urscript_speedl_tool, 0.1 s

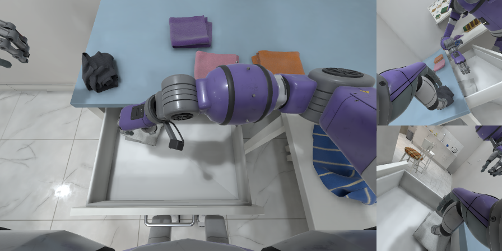R -139 441 153, -10 99 6, -99 -10 2, 42, tips 15 19 125, 21 75 126, 4 76 125, -12 76 121. L -381 268 258, 26 97 4, -96 26 -13, 34, tips 15 -22 124, 21 -71 125, 4 -71 125, -12 -72 122. Base. Head 0 69. Camera 1250, 0 93 36, 100 0 0

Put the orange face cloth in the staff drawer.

speedl(in_tool([0.018, -0.065, -0.091, -0.08, 0.06, 0.13]), a=5) # right
rq_move(144) # right
set_thumb([0.000, 0.000, 0.000]) # right
set_index([0.000, 0.000, 0.000]) # right
set_middle([0.000, 0.000, 0.000]) # right
set_ring([0.000, 0.000, 0.000]) # right
speedl(in_tool([0.000, 0.000, 0.000, 0.00, 0.00, 0.00]), a=5) # left
rq_move(164) # left
set_thumb([0.000, 0.000, 0.000]) # left
set_index([0.000, 0.000, 0.000]) # left
set_middle([0.000, 0.000, 0.000]) # left
set_ring([0.000, 0.000, 0.000]) # left
set_base([0.000, 0.000, 0.00])
set_head([0.00, 0.00])
